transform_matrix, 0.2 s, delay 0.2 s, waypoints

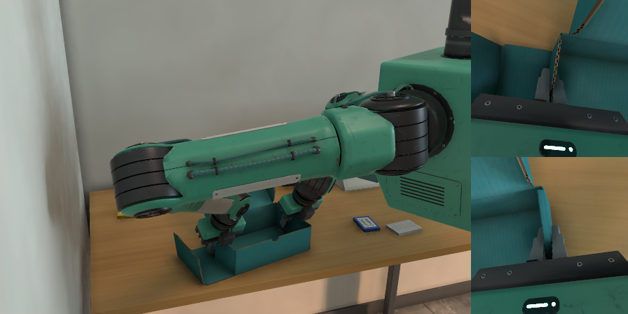R 436 14 40, 52 -17 -84, -30 -95 0, 9. L 517 226 21, 46 -17 -87, -34 -94 0, 2. Base. Camera -217 959 649, 63 -70 -34, -75 -66 0
right matrix: 0.798 -0.298 0.524 0.436 -0.246 -0.955 -0.168 0.014 0.550 0.005 -0.835 0.040; gripper: 0.009
left matrix: 0.823 -0.337 0.458 0.517 -0.294 -0.941 -0.166 0.226 0.487 0.002 -0.873 0.021; gripper: 0.002
base: 0.000 0.000 0.000

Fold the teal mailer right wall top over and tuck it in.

right matrix: 0.807 -0.281 0.519 0.436 -0.236 -0.960 -0.154 0.013 0.541 0.002 -0.841 0.028; gripper: 0.000
left matrix: 0.834 -0.333 0.439 0.516 -0.291 -0.943 -0.162 0.226 0.468 0.007 -0.884 0.016; gripper: 0.000
